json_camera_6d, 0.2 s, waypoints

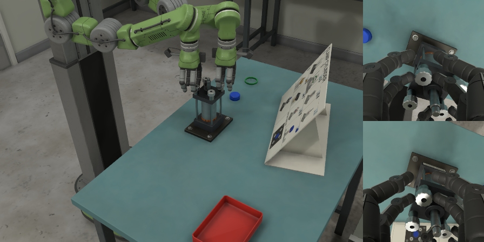R 35 -125 1391, 5 79 61, 27 -60 76, 23, tips 18 -20 146, 18 19 146, -18 22 146, -18 -21 146. L 158 -133 1391, 5 79 61, -27 60 -76, 24, tips 19 21 146, 18 -19 146, -18 -22 146, -18 22 147. Base. Camera 935, -5 -79 -61
{"right": {"position": [0.035, -0.125, 1.391], "rotation": [-0.961, -0.125, 0.247, 0.272, -0.596, 0.755], "gripper": 0.023, "thumb": [0.018, -0.020, 0.146], "index": [0.018, 0.019, 0.146], "middle": [-0.018, 0.022, 0.146], "ring": [-0.018, -0.021, 0.146]}, "left": {"position": [0.158, -0.133, 1.391], "rotation": [0.962, 0.124, -0.244, -0.269, 0.597, -0.756], "gripper": 0.024, "thumb": [0.019, 0.021, 0.146], "index": [0.018, -0.019, 0.146], "middle": [-0.018, -0.022, 0.146], "ring": [-0.018, 0.022, 0.147]}, "base": [0.000, 0.000, 0.000]}

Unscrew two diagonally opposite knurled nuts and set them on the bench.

{"right": {"position": [0.040, -0.129, 1.397], "rotation": [-0.734, -0.382, 0.561, 0.677, -0.475, 0.563], "gripper": 0.028, "thumb": [0.018, -0.021, 0.146], "index": [0.018, 0.021, 0.146], "middle": [-0.018, 0.023, 0.146], "ring": [-0.018, -0.022, 0.146]}, "left": {"position": [0.155, -0.128, 1.385], "rotation": [0.732, 0.385, -0.562, -0.680, 0.474, -0.560], "gripper": 0.028, "thumb": [0.019, 0.021, 0.147], "index": [0.018, -0.021, 0.147], "middle": [-0.018, -0.023, 0.146], "ring": [-0.018, 0.023, 0.147]}, "base": [0.000, 0.000, 0.000]}
